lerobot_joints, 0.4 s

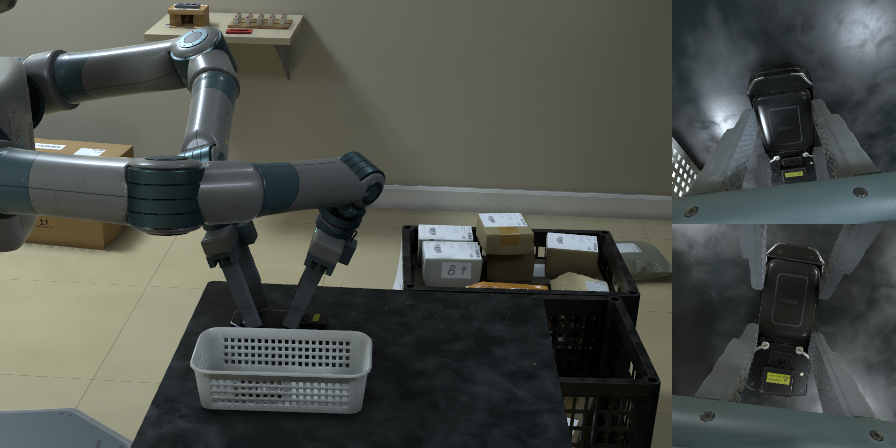R joints 102 41 -110 82 -62 94 -130, 595 -294 38, -38 8 -92, 21 98 0, 52. L joints 106 -20 -106 81 90 -71 90, 531 -280 35, 31 -6 -95, 21 98 0, 57. Torso joints 512. Camera 511 -1777 840, 9 91 -40, 100 -10 1
{"right_j1.pos": 101.7, "right_j2.pos": 40.8, "right_j3.pos": -109.9, "right_j4.pos": 82.2, "right_j5.pos": -62.3, "right_j6.pos": 93.8, "right_j7.pos": -130.2, "right_grip.pos": 41, "left_j1.pos": 105.9, "left_j2.pos": -20.0, "left_j3.pos": -105.9, "left_j4.pos": 80.8, "left_j5.pos": 89.6, "left_j6.pos": -71.0, "left_j7.pos": 89.8, "left_grip.pos": 45, "t1.pos": 511.9}

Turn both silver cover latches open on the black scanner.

{"right_j1.pos": 101.4, "right_j2.pos": 40.0, "right_j3.pos": -109.7, "right_j4.pos": 80.0, "right_j5.pos": -62.7, "right_j6.pos": 94.1, "right_j7.pos": -131.3, "right_grip.pos": 41, "left_j1.pos": 105.9, "left_j2.pos": -20.0, "left_j3.pos": -105.8, "left_j4.pos": 80.9, "left_j5.pos": 89.8, "left_j6.pos": -71.1, "left_j7.pos": 89.9, "left_grip.pos": 39, "t1.pos": 511.7}
